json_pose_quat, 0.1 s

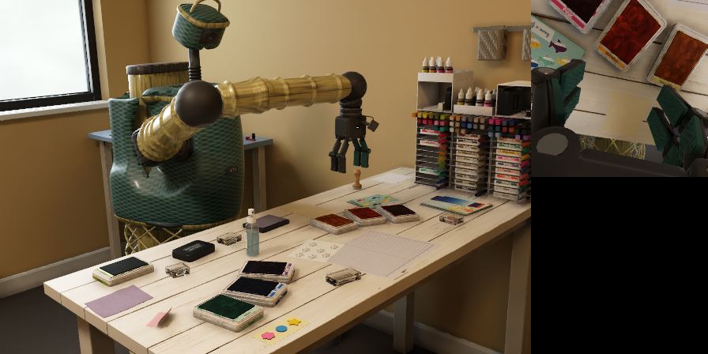R 663 0 153, -2 0 -100, -22 -98 1, 85. Base. Camera 1506 -1471 542, -60 76 -24, 79 61 -3
{"arm": {"position": [0.663, 0.000, 0.153], "rotation": [0.002, 0.994, -0.110, -0.009], "gripper": 0.085}, "base": [0.000, 0.000, 0.000]}

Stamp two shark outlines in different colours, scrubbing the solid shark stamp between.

{"arm": {"position": [0.715, 0.018, 0.142], "rotation": [0.001, 0.994, -0.110, -0.005]}}
